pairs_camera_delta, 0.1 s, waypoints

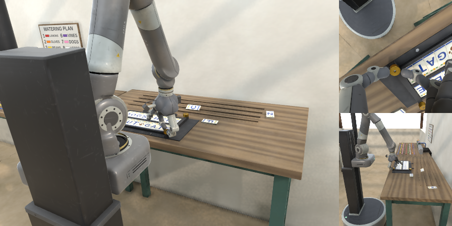R -12 77 1106, 1 88 48, -45 -42 79, 26, tips 0 -26 158, 30 123 158, 0 24 160, -30 123 158. Base. Camera 1382, -6 -92 -38

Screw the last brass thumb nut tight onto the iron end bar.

position x=-1 y=+0 z=-1 rotation rx=-2.2 ry=-30.8 rz=-12.7 grip=-1 thumb thumb_x=+0 thumb_y=+1 thumb_z=+0 index index_x=+0 index_y=+0 index_z=+0 middle middle_x=+0 middle_y=-1 middle_z=+0 ring ring_x=+0 ring_y=+0 ring_z=+0 | base forward=+0 left=+0 turn_left=+0.1
